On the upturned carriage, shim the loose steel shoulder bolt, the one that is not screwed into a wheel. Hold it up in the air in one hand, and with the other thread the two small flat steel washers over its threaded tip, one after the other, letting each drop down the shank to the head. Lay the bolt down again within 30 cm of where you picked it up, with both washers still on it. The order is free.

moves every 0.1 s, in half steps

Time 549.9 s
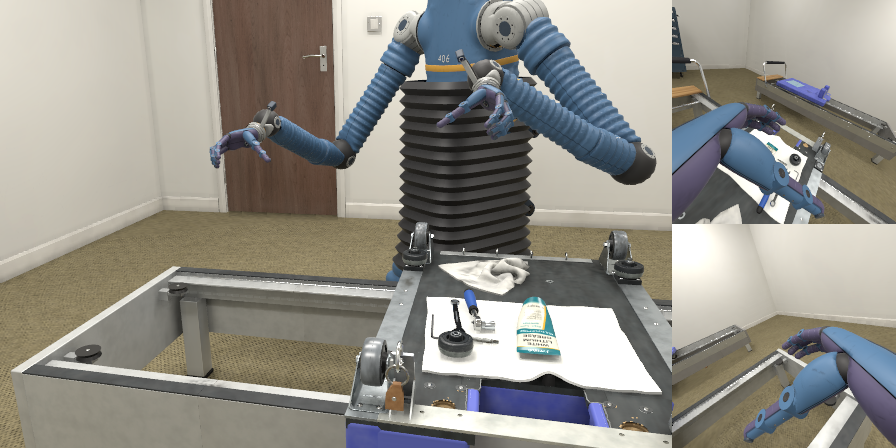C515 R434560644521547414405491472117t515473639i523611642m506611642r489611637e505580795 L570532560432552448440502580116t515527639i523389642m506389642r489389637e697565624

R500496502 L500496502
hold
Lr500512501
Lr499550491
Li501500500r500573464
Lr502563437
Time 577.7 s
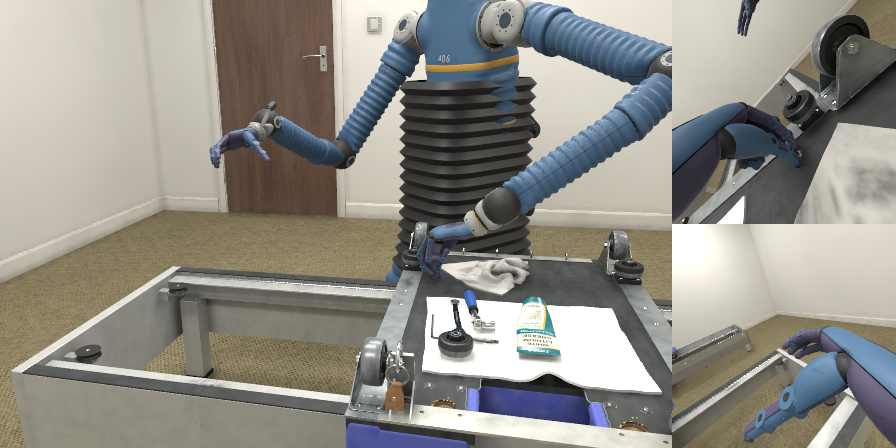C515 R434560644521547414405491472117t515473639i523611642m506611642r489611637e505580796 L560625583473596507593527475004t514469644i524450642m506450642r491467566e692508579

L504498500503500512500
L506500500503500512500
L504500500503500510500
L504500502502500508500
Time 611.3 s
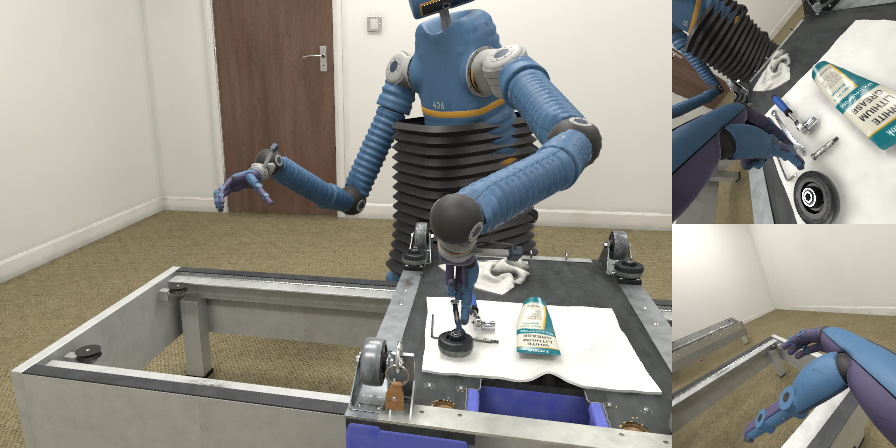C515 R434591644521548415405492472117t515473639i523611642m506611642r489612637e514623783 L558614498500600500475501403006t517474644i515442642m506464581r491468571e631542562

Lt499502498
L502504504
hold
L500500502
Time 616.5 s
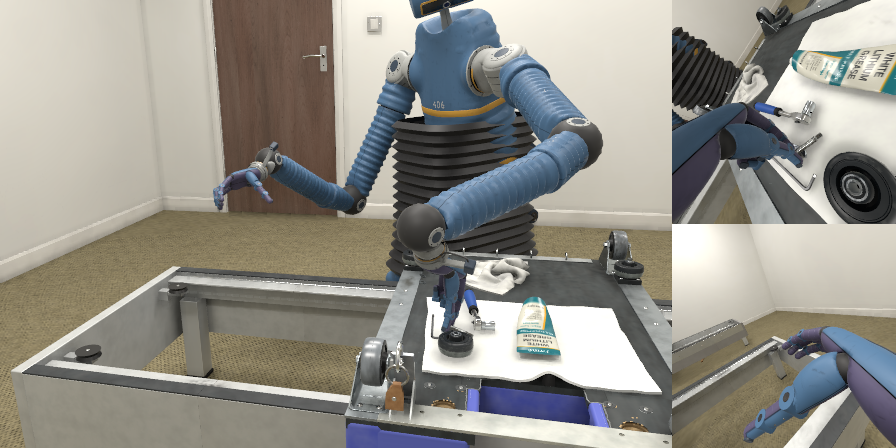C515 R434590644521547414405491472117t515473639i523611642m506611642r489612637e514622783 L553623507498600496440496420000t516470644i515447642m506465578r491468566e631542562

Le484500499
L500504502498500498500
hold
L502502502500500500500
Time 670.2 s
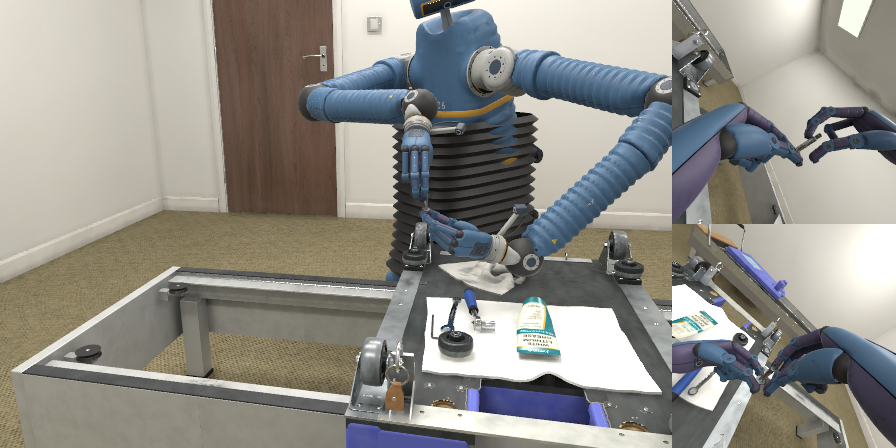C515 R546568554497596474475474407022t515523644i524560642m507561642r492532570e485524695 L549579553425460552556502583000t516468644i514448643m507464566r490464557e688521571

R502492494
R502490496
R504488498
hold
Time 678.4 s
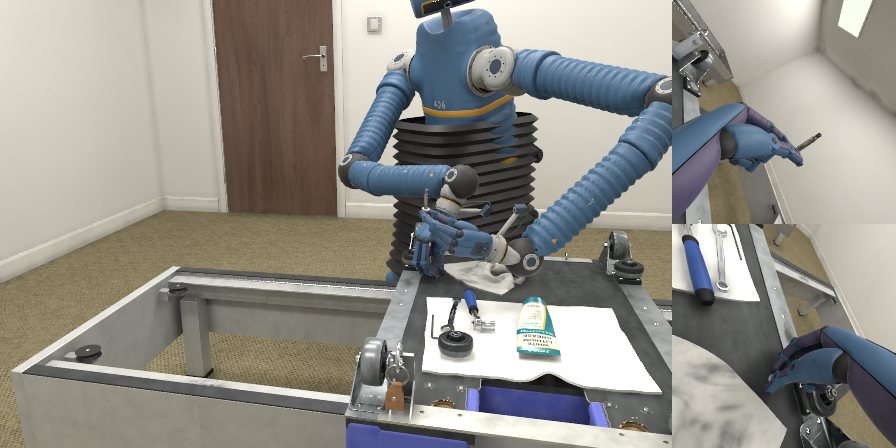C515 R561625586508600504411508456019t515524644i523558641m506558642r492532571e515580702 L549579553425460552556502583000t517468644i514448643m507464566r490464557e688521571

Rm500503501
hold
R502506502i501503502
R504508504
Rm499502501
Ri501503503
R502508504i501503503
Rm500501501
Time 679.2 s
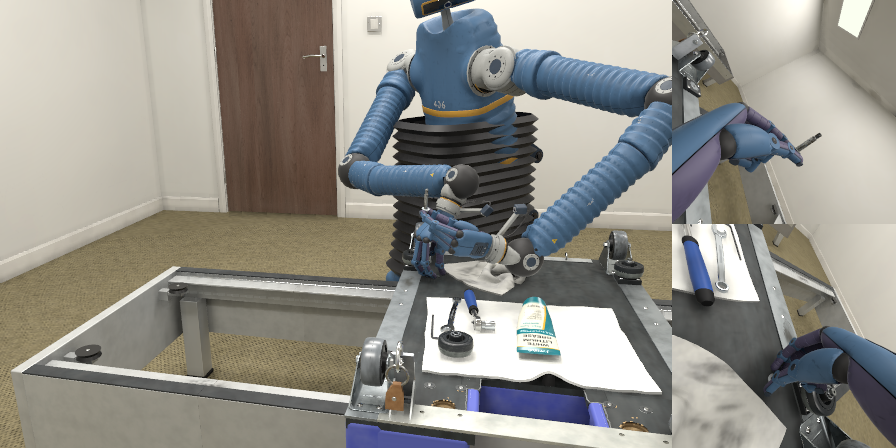C515 R561625586507600503411508456020t515524644i524558642m505560642r492532571e515580702 L549579553425460552556502583000t517468644i514448643m507464566r490464557e688521571

Ri501504502m501500500
Rt500504500i500497501m501496500
Rt500505500i500495500m501495500
Rt500505500m500494500
Rt500504500i500495500m500494500
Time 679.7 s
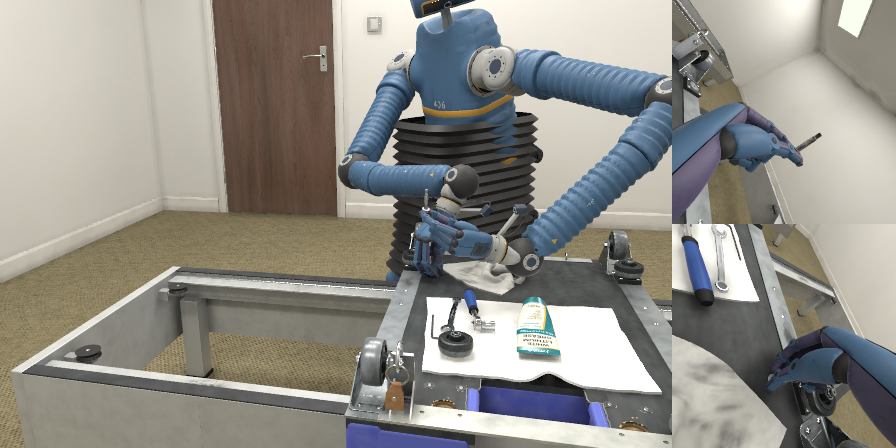C515 R561625586507600503411508456012t515528644i524553642m507555642r492532571e515580702 L549579553425460552556501583000t517468644i514448643m507464566r490464557e688521571

Rt500504499i500496500m500495500
Rm500495500
Rt500499500i500496501m500501500
Ri500497501
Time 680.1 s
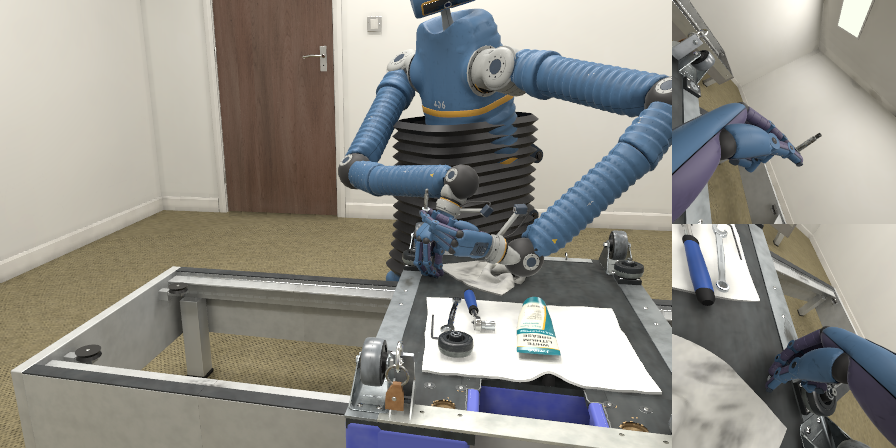C515 R561626586507600504411508455006t515530644i523549642m507553642r492532571e515580702 L549579553425460552556502583000t517468644i514448643m507464566r490464557e688521571

Ri500496501
Rt501505500i500502500m500498500r500500499
Rr500500497
hold
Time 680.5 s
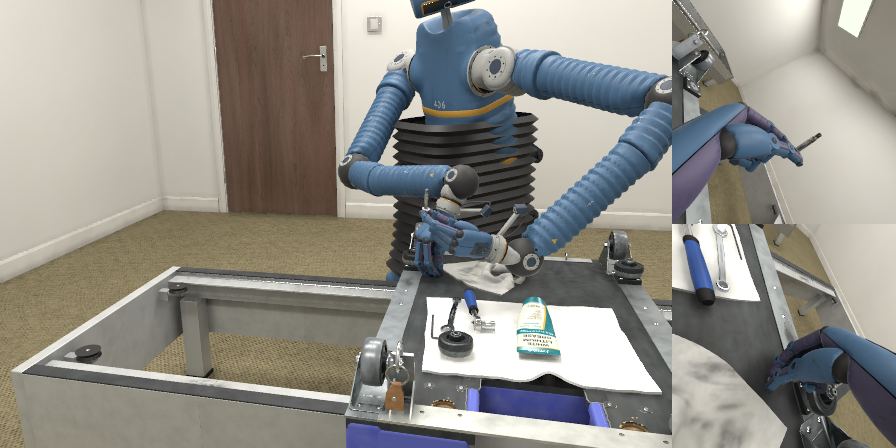C515 R561626586508600504411509455006t515529644i523547641m506552642r492532570e515580702 L549579553425460552556502583000t517468644i514448643m507464566r490464557e688521571

Rm500499500r500501497
hold
hold
R502506504498502502500
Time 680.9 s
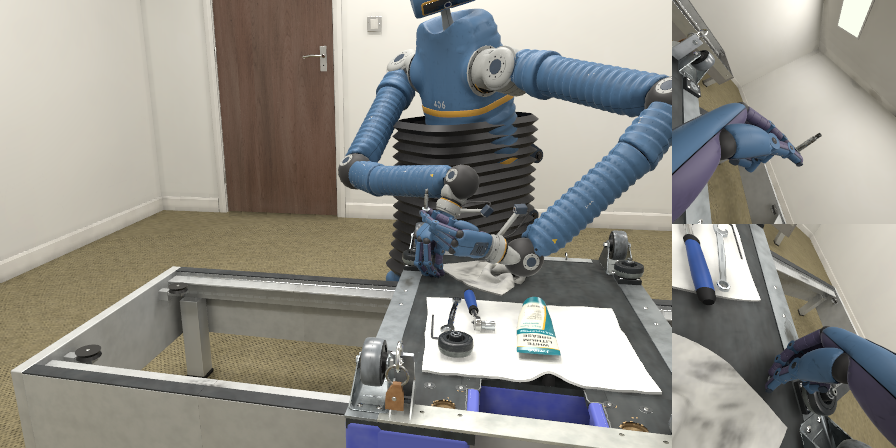C515 R561626586508600504411508456006t515529644i523548641m507552642r492533567e515580702 L549579553425460552556502583000t517468644i514448643m507464566r490464557e688521571

R502504504496502506500
R504504504496500508500
R504502504496500508500
R504502504494500508500
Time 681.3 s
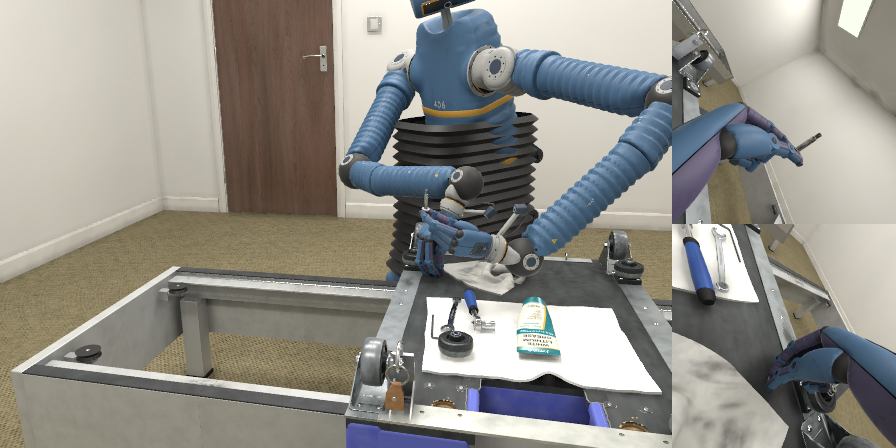C515 R562626586502600501410502456007t515529644i523549642m507553642r492533567e516580702 L549579553425460552556502583000t517468644i514448643m507464566r490464557e688521571

R504500506493500510500
R504500506493500512500
R504498504493500514500
R506498504493500514500t500502500i500499500r500500499
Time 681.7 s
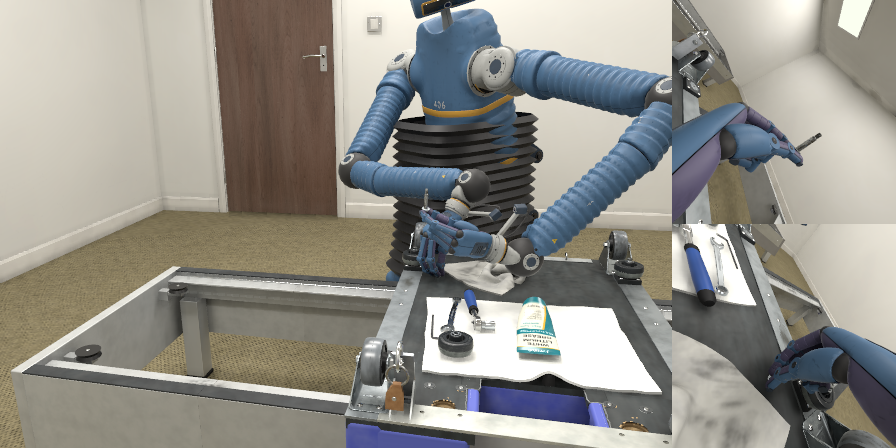C515 R562625587493600496411491456006t515530644i523549642m507554643r492533567e516579701 L549579553425460552556502583000t517468644i514448643m507464566r490464557e688521571

R506498504493500514500
R506496506493500514500
R506496506493500514500t500502500e514506497
R504498506493500514500e520514501
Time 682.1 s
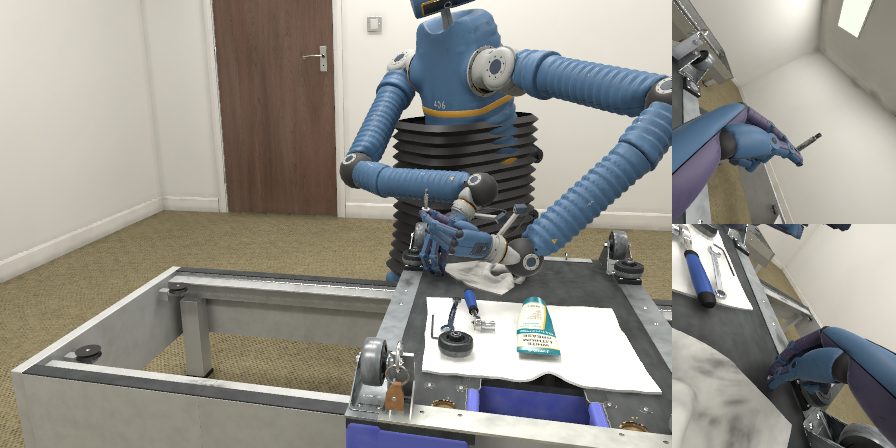C515 R563625587482598491412480457005t515531644i524549642m507553643r492533566e516579700 L549579553425460552556502583000t517468644i514448643m507464566r490464557e688521571

R506498504493500512500
R504498504493500512500e520514501
R504498504495500512500e522518503
R504498506495500510500
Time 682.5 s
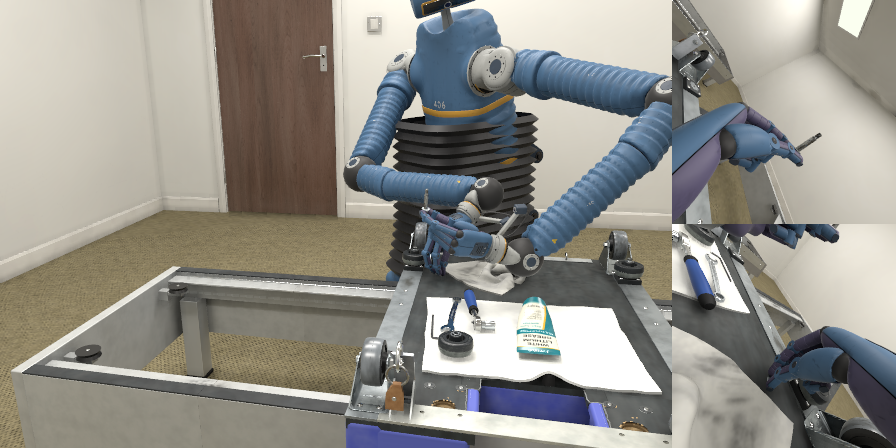C515 R563625587474596487414471458004t515532644i524549642m507553642r492533566e519582701 L549579553425460552556502583000t517468644i514448643m507464566r490464557e688521571

R504498504495500510500
hold
hold
hold
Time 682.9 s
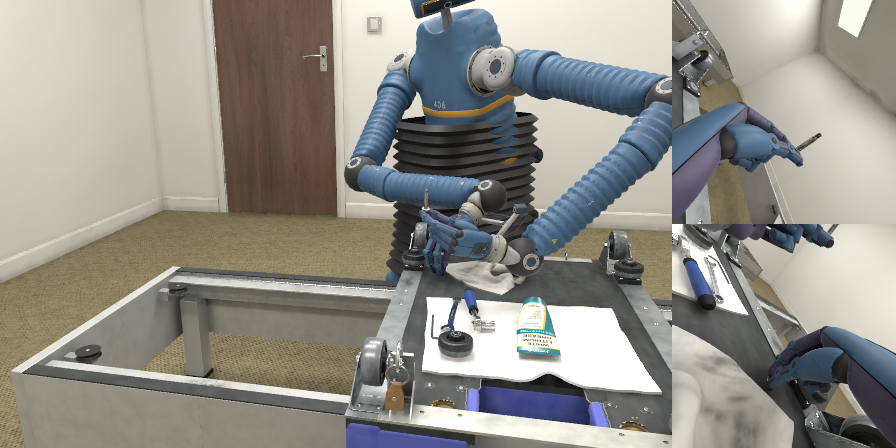C515 R564625587470594485415467458004t515532644i524549642m507552642r492533566e520582701 L549579553425460552556502583000t517468644i514448643m507464566r490464557e688521571

Re512508501 Lt498478497i504524488
R496498500e514516507
R494498500e515518509
R492500498e515518509 Lt503479498
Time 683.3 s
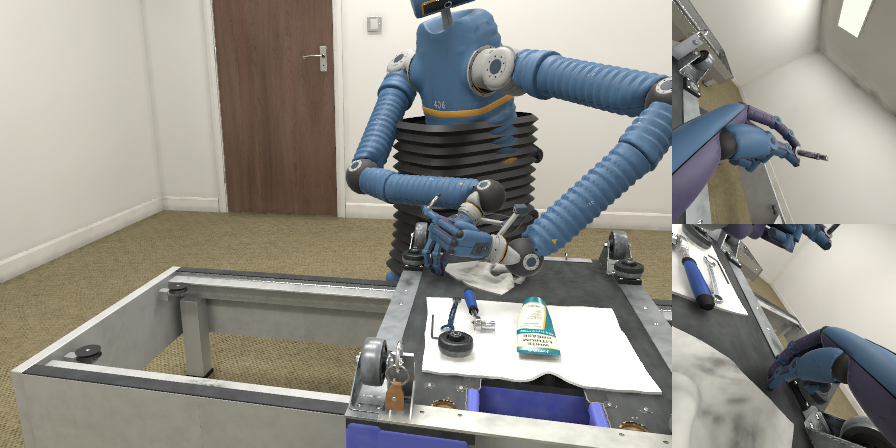C515 R563624587470594485415467458004t515532644i523548642m506552642r492533566e521584702 L549579553425460552556502583000t512466644i525450643m506463566r490464557e688521571

R490500499e514518507 Lt506480498i494523487
R486500499e513518509 Lt508480498
R486500497e513518509
R486500497e512514507 Li503523488
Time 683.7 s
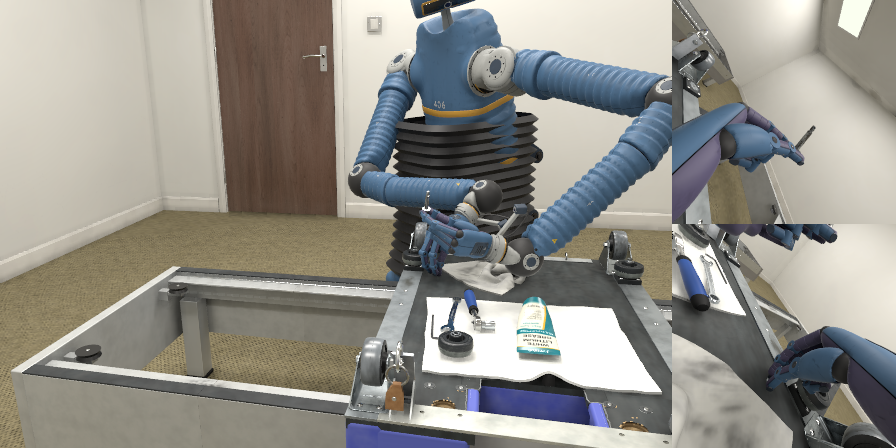C515 R561624586471594485415467458004t515532644i523548642m506552642r492533566e523588705 L549579553425460552556502583000t520468645i514448642m507464566r490464557e688521571

R486500497e508508504
R486500499 Lt498478497
R486500499
R484500497t500502500i500499500m500498500
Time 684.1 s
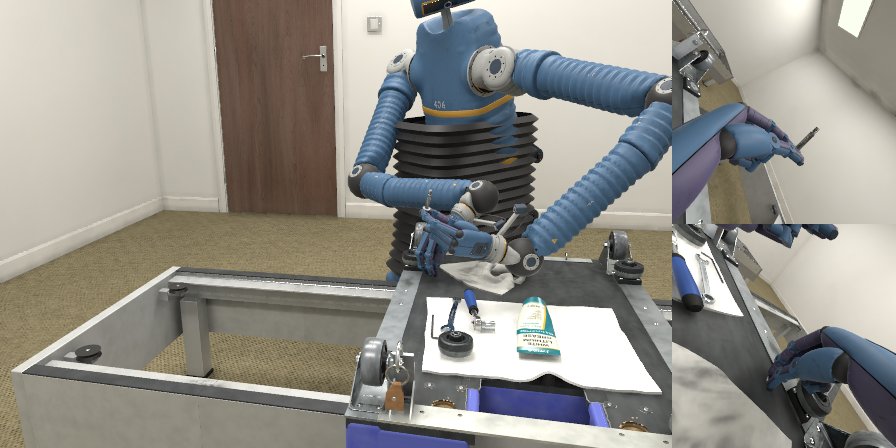C515 R558624585470594485415467458004t515532644i523548642m506552642r492533566e523589706 L549579553425460552556502583000t518468644i516448643m507464566r490464557e688521571

R484500497500500502500
R486500497
R486500499
R486500499
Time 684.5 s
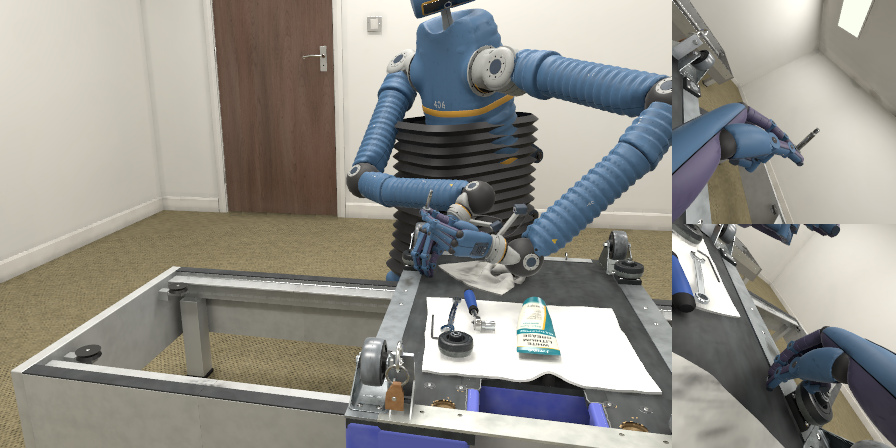C515 R555624585470594485416467458003t515532644i524548642m507551642r492533566e522588706 L549579553425460552556502583000t518468644i516448643m507464566r490464557e688521571

R488500497
R490500497
R492500498
R494500500
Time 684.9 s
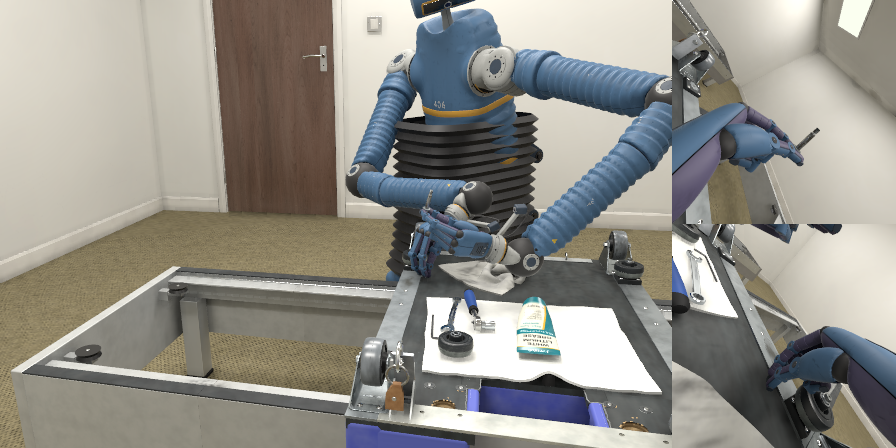C515 R554624584470594485416467458003t515532644i524548642m507551642r492533566e521588706 L549579553425460552556502583000t518468644i516448643m507464566r490464557e688521571

hold
hold
R494500500
hold
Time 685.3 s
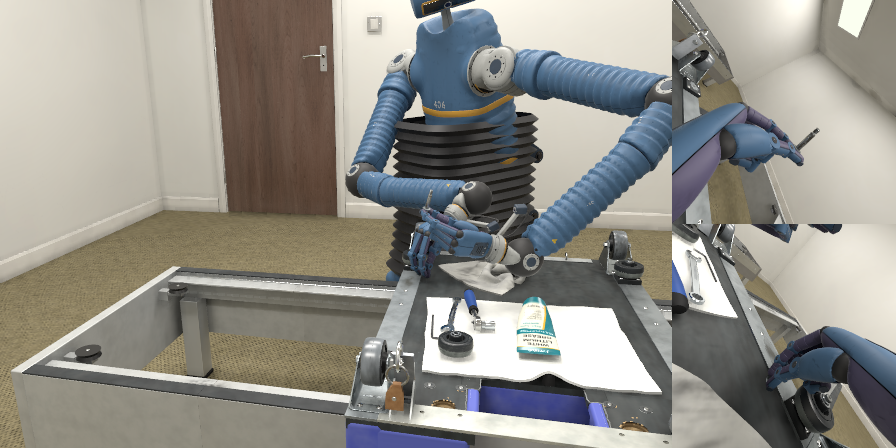C515 R553624584470594485416467458003t515532644i524548642m507551642r492533566e521588706 L549579553425460552556502583000t518468644i516448643m507464566r490464557e688521571

R492500502
R492500502t500503500i500499500m500499499
R492500502 Lt501478497i502524488
R492502502
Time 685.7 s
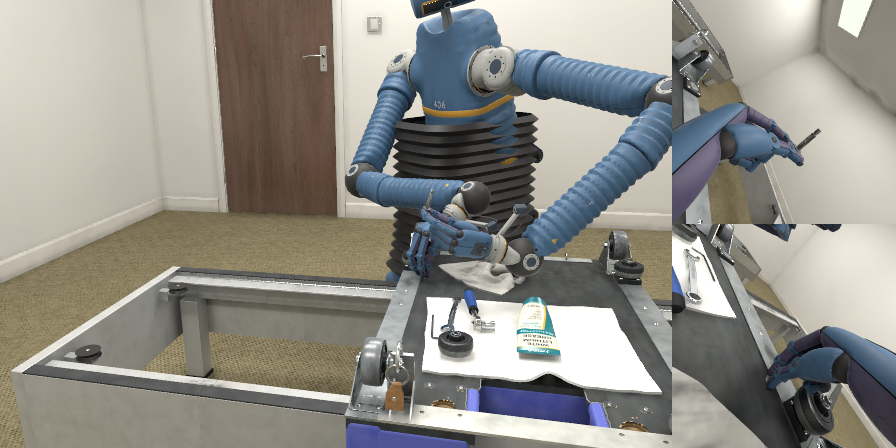C515 R552624584470594485416467458002t515532644i524547642m506550641r492533566e520588706 L549579553425460552556502583000t518469644i519448643m507463566r490464557e688521571

hold
R492502502
Lt504477498i498525487
hold
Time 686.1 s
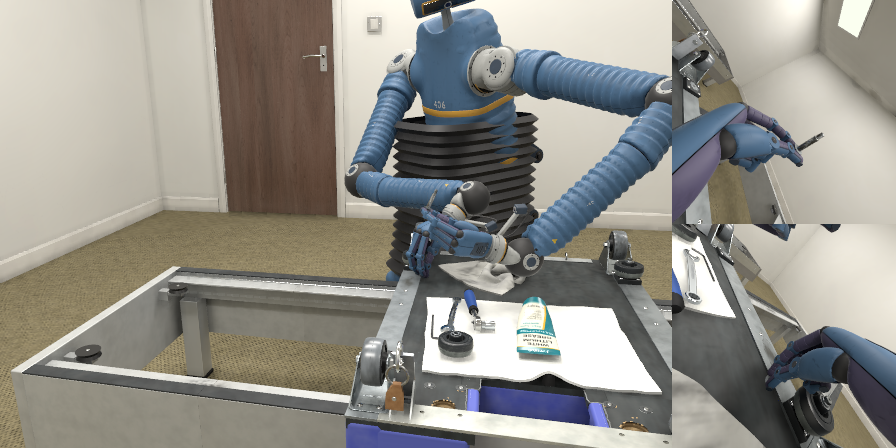C515 R552624584470594485416467458002t515532644i524547642m506549641r492533566e520588707 L549579553425460552556502583000t518469644i518448643m506463566r490464557e688521571

hold
Li502523488
hold
hold
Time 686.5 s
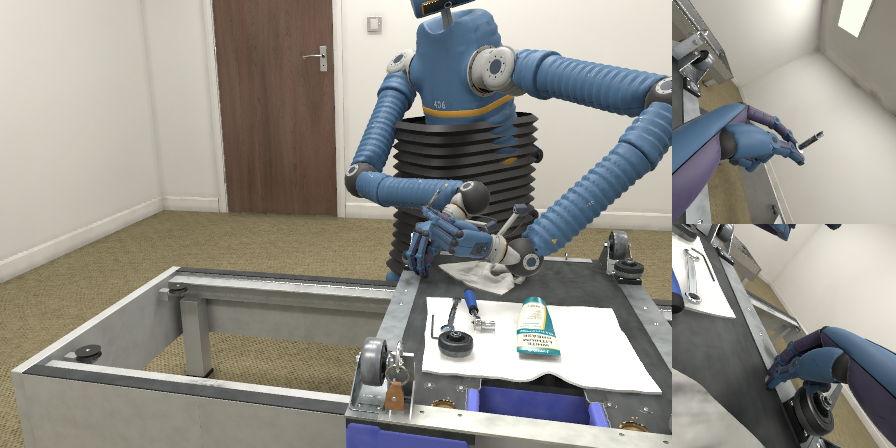C515 R552624584470594485416467458002t515532644i524547642m506549641r492533566e520588707 L549579553425460552556502583000t518468645i525448643m507463566r490464557e688521571

Li495526486
Lt505479497i494526485
hold
Lt505478497i500524487
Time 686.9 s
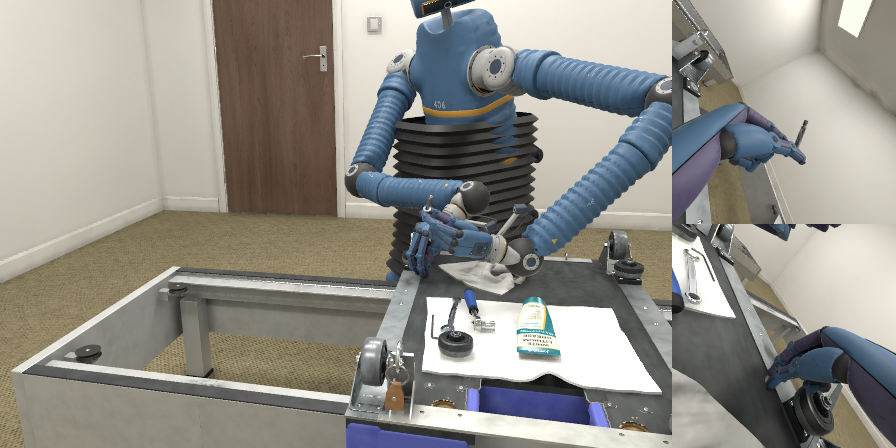C515 R552624584470594485416467458002t516532644i524547642m506549641r492533566e520588707 L549579553425460552556502583000t523468644i514449642m507463566r490464557e688521571

Lt500477497i504521490
Lt497478498
Lt496478498i502523489
hold
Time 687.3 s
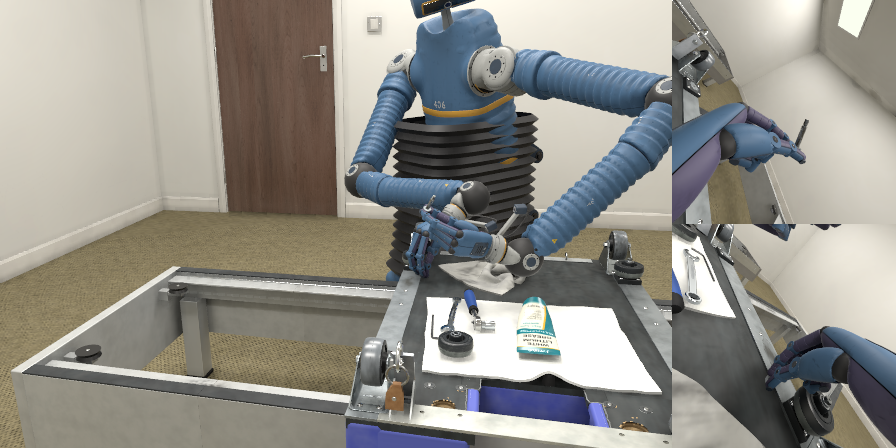C515 R552624584470594485416467458002t516532644i524547642m506549641r492533566e520588707 L549579553425460552556502583000t522467645i514448643m507463566r490464557e688521571

hold
hold
Lt497480497i505523489
hold
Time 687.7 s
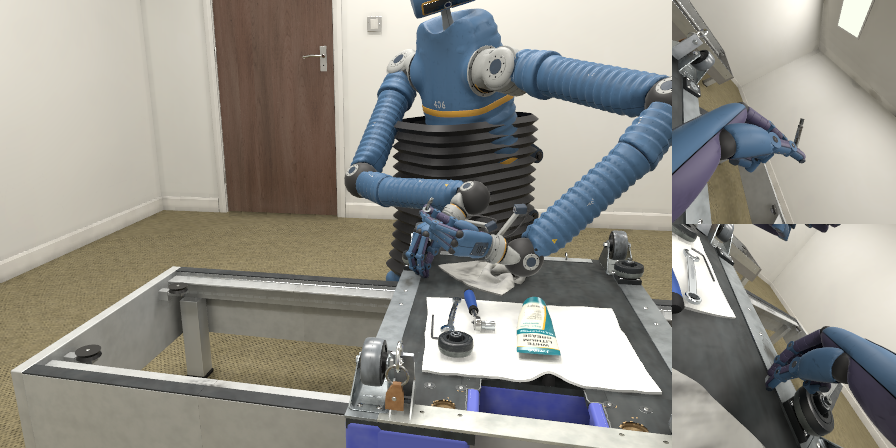C515 R552624584470594485416467458002t516532644i524547642m506549641r492533566e520588707 L549579553425460552556502583000t522467645i514448643m507463566r490464557e688521571

hold
Lt496480497
hold
L502496502496500498500
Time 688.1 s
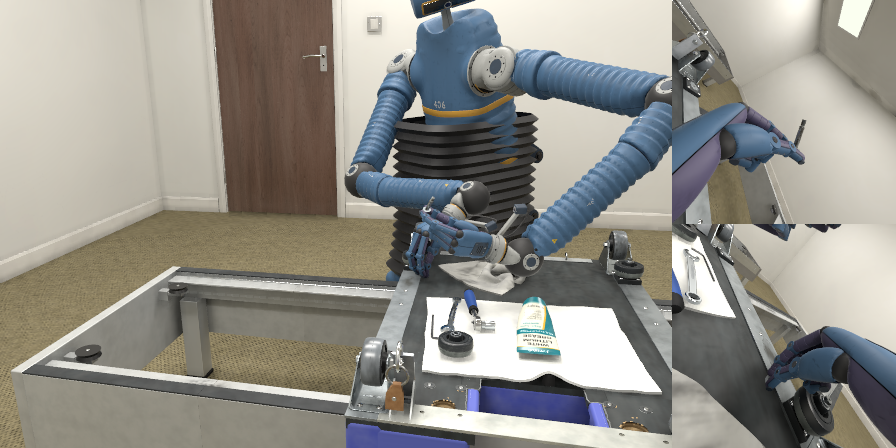C515 R552624584470594485416467458002t516532644i524547642m506549641r492533566e520588707 L549579553425460552556502583000t520468645i514448643m507463566r490464557e688521571

L504498502492500498500
L506500502486500499500
L508502502480500497500t497479497
L510502501476502495500
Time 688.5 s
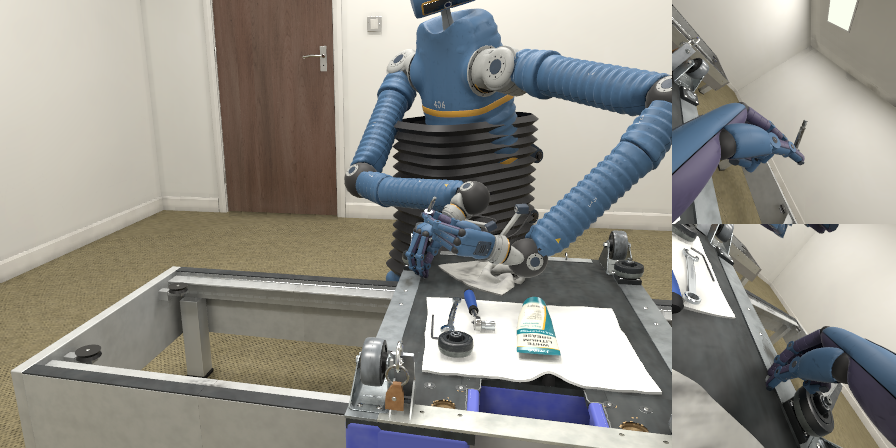C515 R552624584470594485416467458001t515532644i524547642m506549641r492533566e520588707 L550580553424468557557511582000t519468645i514448643m507463566r490464557e688520571

L512504503472502496500
L512504503470502496500
L512504503470502494500
L512504503470502494500
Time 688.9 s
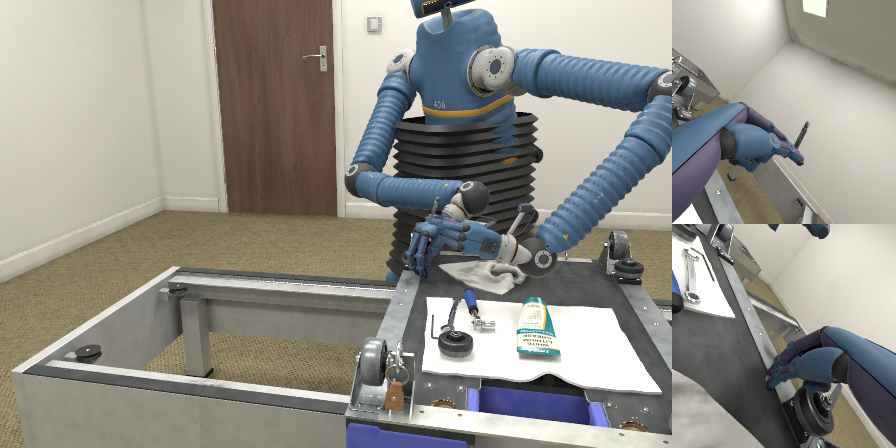C515 R552624584470594485416466458001t515532644i524547642m506549641r492533566e520588707 L553583554424485563559526577000t518468644i514448643m507463566r490464557e689518571

L512506503470502496500
L512504503470502496500
L510504503472502496500t497478497i504524488
L508502504476502495500
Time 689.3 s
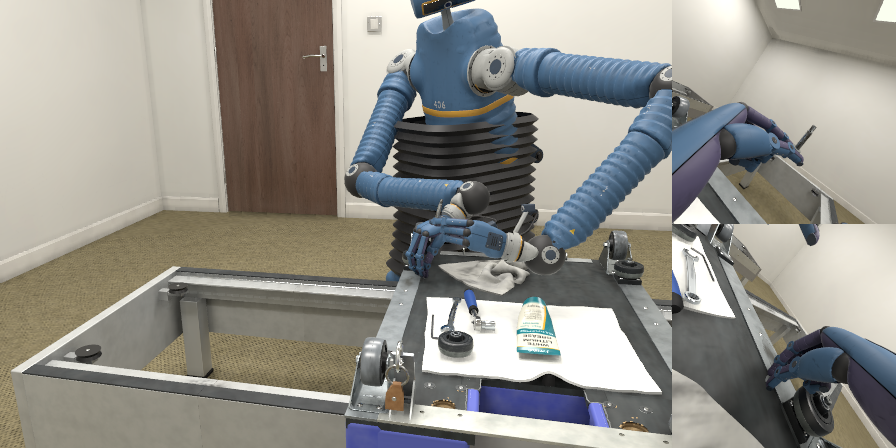C515 R552624584470594485416466458001t515532644i524547642m506549641r492533566e520588707 L555586554425501566560540569000t516468644i521448643m506463566r490464557e690515571

L508502504482502497500
L506500504486502497500t503479497i494523487
L504500504490500497500t507480498
L502496504494500498500t509480498i493523487
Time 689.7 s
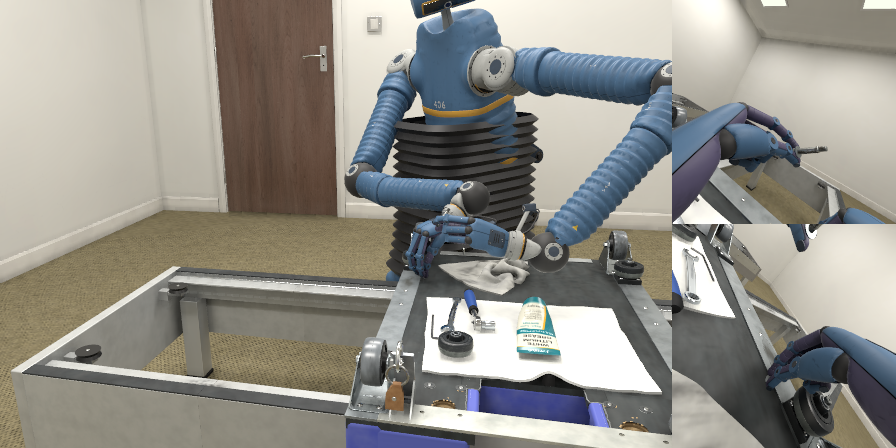C515 R552624584470594485416466458001t515532644i524547642m506549641r492533566e520588707 L557587555425509566562545564000t514468644i522449643m506463565r490464557e690512571

L502496502496500500500
hold
Li501523488
hold
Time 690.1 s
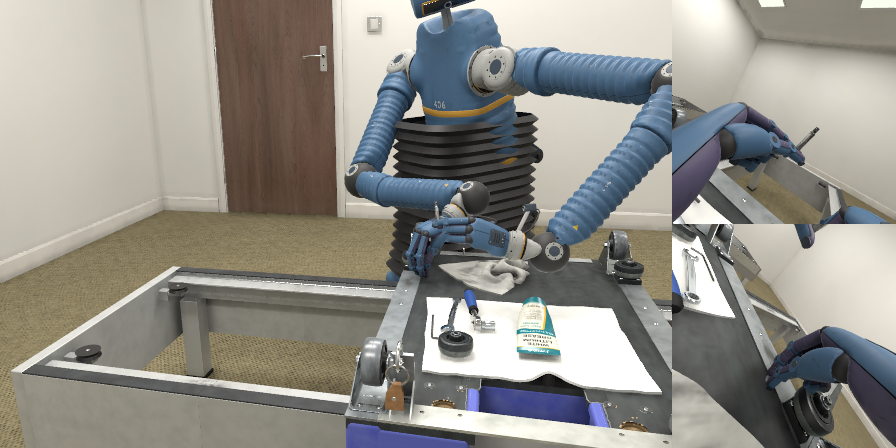C515 R552624584470594485416466458001t515532644i524547642m506549641r492533566e520588707 L557587554425510566562546564000t520469644i516448643m507463566r490464557e690512571

hold
hold
hold
R496498502t500502500i500501500
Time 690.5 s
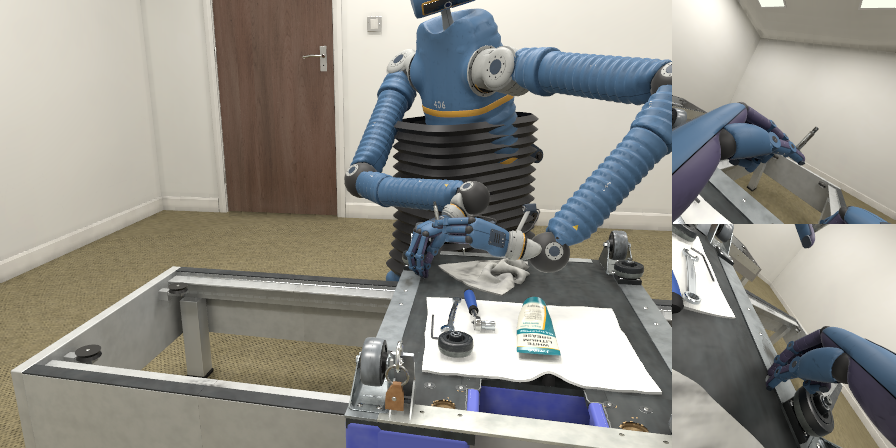C515 R552624584470594485416466458001t515532644i524547642m506549641r492533566e520588707 L557587554425509566562546564000t520469644i516448643m507463566r490464557e690512571

R498496500t499498500i500505500m500504500r500499502 Lt499477497
Rt499493501i501509500m500508501r500499504
R498496502t499492501i500510500m500509501r500499504
Rt500492500
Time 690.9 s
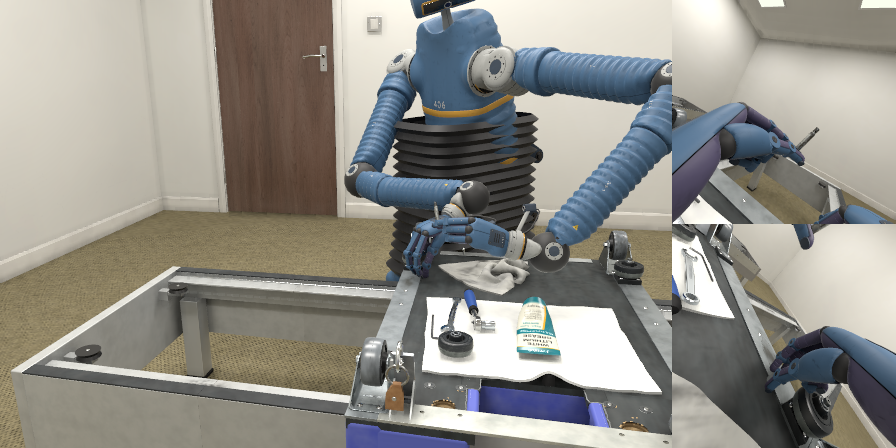C515 R552624584470594485416466458014t515528645i524557642m506558642r492531570e520588706 L557587554425509566562546564000t520469644i516448643m507463566r490464557e690512571

Rt500493500
Rt500493500
Rt500493500
Rt500495500i500499500m500499500
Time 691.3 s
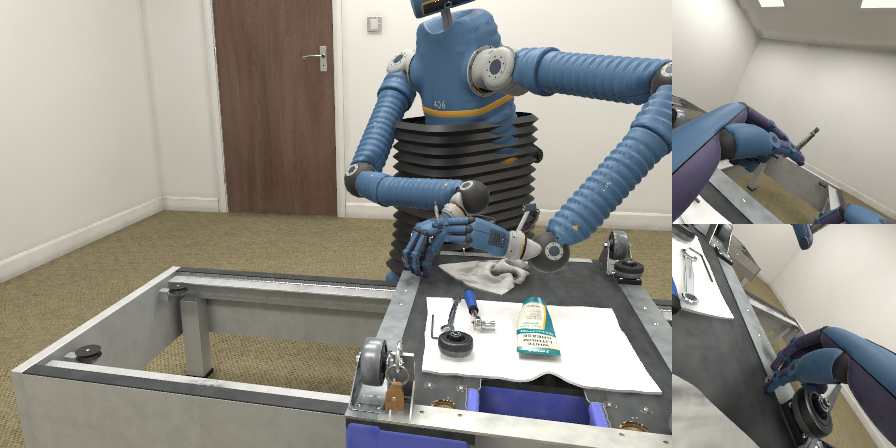C515 R552624584470594485416466458019t515526645i524558642m507559642r492531570e520588706 L557587554425509566562546564000t520469644i516448643m507463566r490464557e690512571

R502496502 L500496502502500502500
R502490504t499495499 L500496502506500502500
R502476504500498500500e498490492 L500496502508500502500
R502466502500496500500t500500499e492486492 L500496502510500503500
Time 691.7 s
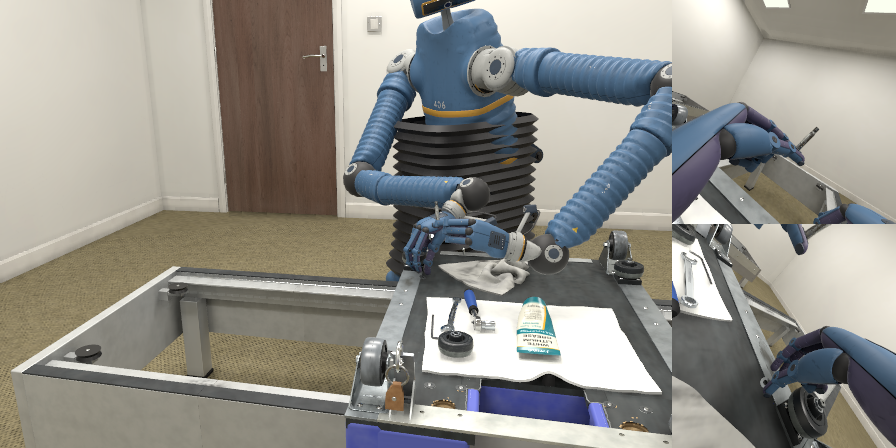C515 R552621584470594485416466457021t515522644i524558642m506558642r492531570e519587706 L557587554425505566561544566000t520469644i516448643m507463566r490464557e690513571

R502470500502486498500t500502500e484488499 L502498504512500505500t499477497
R500480500504478496500t500502500e474492507 L502500504512500505500
R496484498506470494500t500501500e467490512 L500498502512500505500
R496484496508466494500e463490512 L500498502512500503500
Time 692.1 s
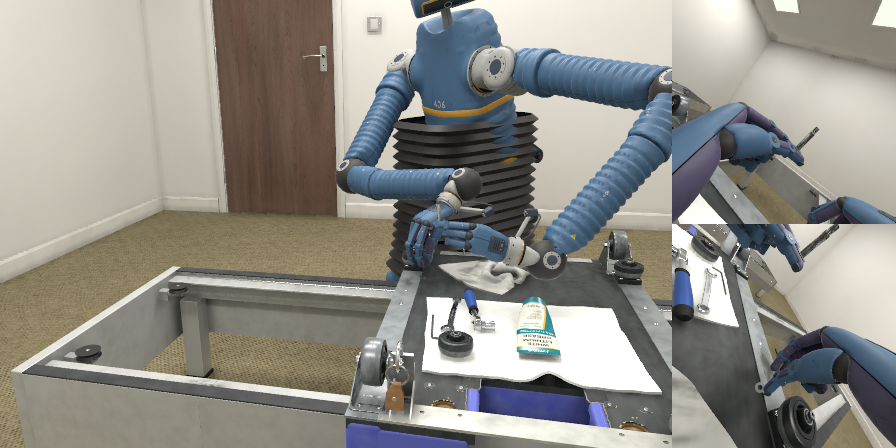C515 R552617583476596484424471442018t515525644i524558642m506558642r492531570e513585708 L557587555425496566560539570000t519469644i516448643m507463566r490464557e690516571

R496486498508466494500e463490514 L500498502512500503500
R496486496506466494500e463488514 L500498502510500503500
R496486496506464494500e463486514 L500496502506500504500
R496488496508464492500e467486512 L500498502504500502500
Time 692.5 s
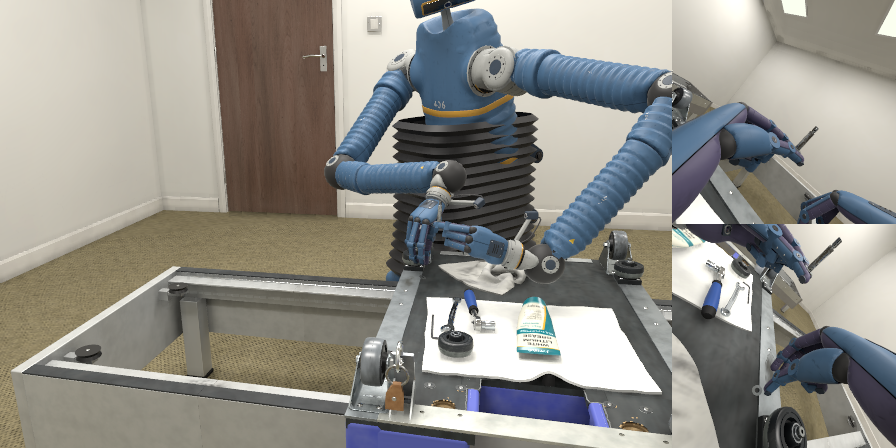C515 R552615582484597484441478422018t515525644i524558642m506558642r492531570e504582711 L557587555425490566559536572000t519469644i516448643m507463566r490464557e689518571

R496488496508466492500e468484510
R496486496508466492500e468482510
R496486496508464494500e470480508
R496488496508464494500e472480506
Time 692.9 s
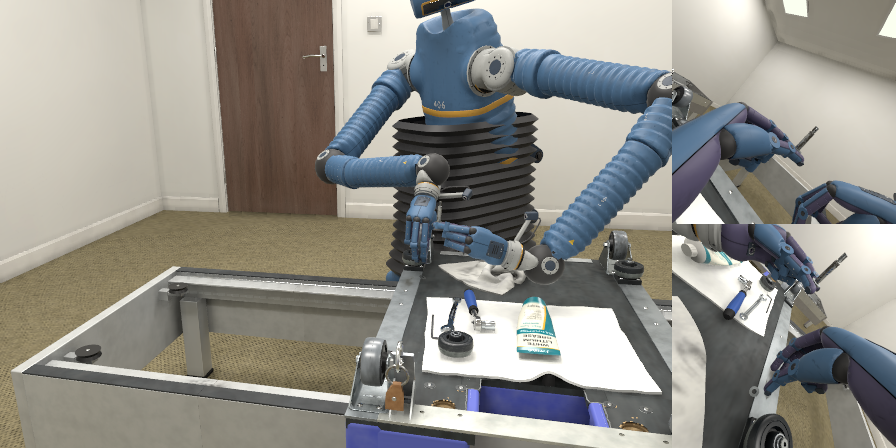C515 R551614581493599487463485408018t515525644i524558642m506558642r492531570e496577714 L557587555425490566559535573000t519469644i516448643m507463566r490464557e689519571

R498488496508464492500e472474502
R496488496508466492500e464456496
R496488496506466496500e459438488
R498492498508466498500e469444486
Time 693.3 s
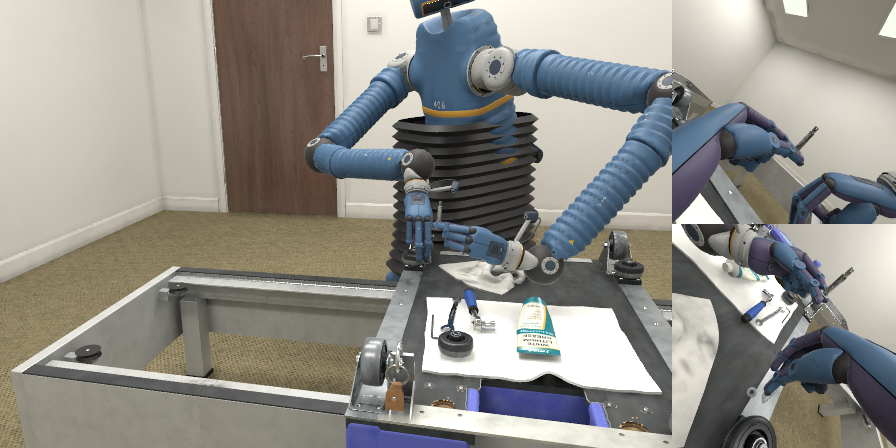C515 R551612581499600492488492401018t515525644i524558642m506558642r492531570e488568713 L557587554425490566559535573000t519469644i516448643m507463566r490464557e689518571

R498496500510464499500e483460487
R498496500510464501500
R498496500508466502500
R500496500508466502500
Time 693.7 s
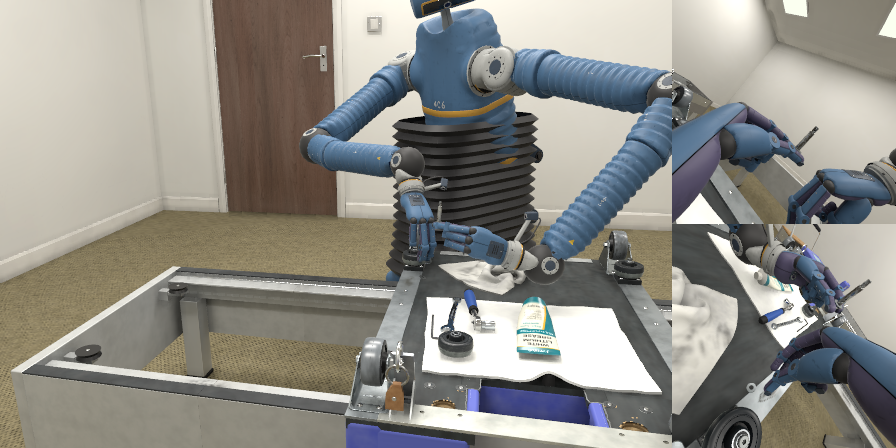C515 R551612581499600499514499401018t515525644i524558642m506558642r492531570e484560711 L557587555425490566559535573000t519469644i516448643m507463566r490464557e689518571

R500496500508466504500
R500496500510466503500e511486481
R500498500510464501500
R500498500510464501500
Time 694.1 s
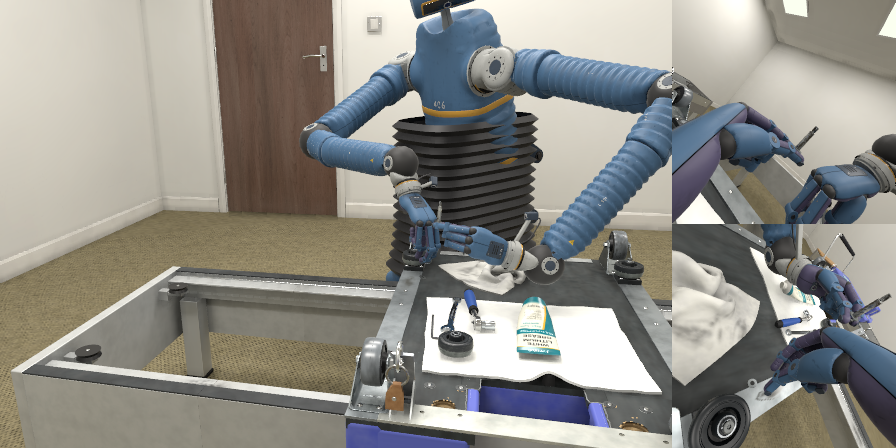C515 R550613581496600506540506408018t515525644i524558642m506558642r492531570e485556708 L557587555425490566559535573000t519469644i516448643m507463566r490464557e689519571

R500496500508466502500
R502496500508466504500
R500496502510466503500
R500496502510466503500
